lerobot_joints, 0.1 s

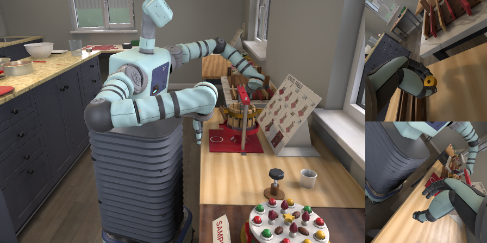R joints 36 86 -19 113 -86 100 79, 379 -297 200, -1 0 -100, -26 96 0, 44, tips 13 11 105, 20 67 106, 6 68 106. L joints 90 77 -116 81 -119 100 -55, 441 525 47, 0 0 -100, 70 -71 0, 20, tips 12 -21 105, 21 -54 106, 5 -54 105. Torso joints 203. Base. Camera 618 -1143 629, -30 87 -39, 95 32 -2
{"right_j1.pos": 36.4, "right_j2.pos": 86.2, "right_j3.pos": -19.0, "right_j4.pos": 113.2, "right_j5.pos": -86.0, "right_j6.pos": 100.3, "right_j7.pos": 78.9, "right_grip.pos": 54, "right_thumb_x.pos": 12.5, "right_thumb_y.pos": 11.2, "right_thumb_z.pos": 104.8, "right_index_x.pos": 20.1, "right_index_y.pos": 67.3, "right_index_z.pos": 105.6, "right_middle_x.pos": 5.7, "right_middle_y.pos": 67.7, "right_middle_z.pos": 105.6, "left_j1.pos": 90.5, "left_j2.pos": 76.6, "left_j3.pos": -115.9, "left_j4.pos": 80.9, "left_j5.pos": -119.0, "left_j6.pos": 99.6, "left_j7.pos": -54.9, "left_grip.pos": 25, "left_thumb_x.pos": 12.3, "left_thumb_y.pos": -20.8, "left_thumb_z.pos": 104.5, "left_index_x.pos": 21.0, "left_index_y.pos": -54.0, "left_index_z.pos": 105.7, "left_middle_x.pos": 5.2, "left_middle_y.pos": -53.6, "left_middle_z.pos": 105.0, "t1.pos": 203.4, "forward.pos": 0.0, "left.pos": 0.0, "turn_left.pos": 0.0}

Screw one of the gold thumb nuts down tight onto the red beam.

{"right_j1.pos": 36.3, "right_j2.pos": 86.1, "right_j3.pos": -19.0, "right_j4.pos": 113.1, "right_j5.pos": -86.0, "right_j6.pos": 100.3, "right_j7.pos": 78.8, "right_grip.pos": 54, "right_thumb_x.pos": 12.6, "right_thumb_y.pos": 10.7, "right_thumb_z.pos": 104.8, "right_index_x.pos": 20.0, "right_index_y.pos": 67.4, "right_index_z.pos": 105.5, "right_middle_x.pos": 5.7, "right_middle_y.pos": 68.0, "right_middle_z.pos": 105.6, "left_j1.pos": 98.7, "left_j2.pos": 79.8, "left_j3.pos": -117.6, "left_j4.pos": 87.2, "left_j5.pos": -121.1, "left_j6.pos": 107.5, "left_j7.pos": -56.7, "left_grip.pos": 7, "left_thumb_x.pos": 14.4, "left_thumb_y.pos": -36.9, "left_thumb_z.pos": 100.6, "left_index_x.pos": 19.1, "left_index_y.pos": -44.1, "left_index_z.pos": 102.9, "left_middle_x.pos": 5.0, "left_middle_y.pos": -46.9, "left_middle_z.pos": 102.3, "t1.pos": 203.5, "forward.pos": -0.1, "left.pos": 0.1, "turn_left.pos": 0.0}
